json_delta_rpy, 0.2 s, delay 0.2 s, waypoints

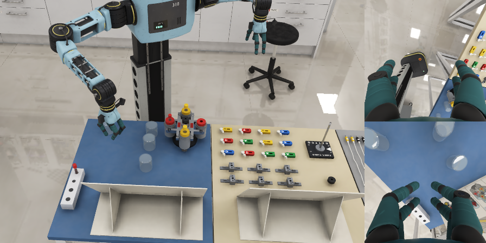R 453 -419 184, 1 2 -100, 88 47 2, 21, tips 19 -19 131, 19 19 131, -19 19 131, -19 -19 131. L 302 389 306, 0 0 -100, 96 -26 0, 112, tips 19 66 131, 19 -66 131, -19 -66 131, -19 66 131. Base. Camera 1500 -667 1226, -64 35 -68, 46 89 2

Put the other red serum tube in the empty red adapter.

{"right": {"position": {"x": 1.6, "y": -129.6, "z": -3.1}, "rotation": {"roll": -1.1, "pitch": 0.3, "yaw": -30.9}, "grip": 0.20, "index": {"index_x": 0.0, "index_y": 0.6, "index_z": 0.8}, "middle": {"middle_x": 0.0, "middle_y": -0.4, "middle_z": 0.1}, "ring": {"ring_x": 0.0, "ring_y": 0.4, "ring_z": -0.1}}, "left": {"position": {"x": 0.0, "y": 0.9, "z": -0.4}, "rotation": {"roll": 0.0, "pitch": 0.0, "yaw": -0.4}}, "base": {"forward": 0.1, "left": 0.0, "turn_left": 0.0}}
